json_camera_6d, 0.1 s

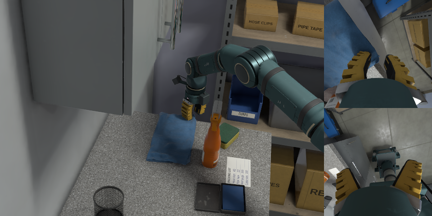R 674 -22 1468, -5 81 59, 95 22 -22, 87. L 113 18 1765, -4 81 59, 76 -36 54, 32. Camera 1058, 5 -81 -59
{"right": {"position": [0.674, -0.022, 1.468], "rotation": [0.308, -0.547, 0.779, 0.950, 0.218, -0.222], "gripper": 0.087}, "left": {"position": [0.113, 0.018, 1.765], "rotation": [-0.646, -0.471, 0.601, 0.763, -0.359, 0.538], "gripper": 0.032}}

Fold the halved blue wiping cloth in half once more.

{"right": {"position": [0.674, -0.023, 1.468], "rotation": [0.308, -0.547, 0.779, 0.950, 0.218, -0.222], "gripper": 0.087}, "left": {"position": [0.113, 0.020, 1.767], "rotation": [-0.646, -0.471, 0.601, 0.763, -0.362, 0.536], "gripper": 0.029}}
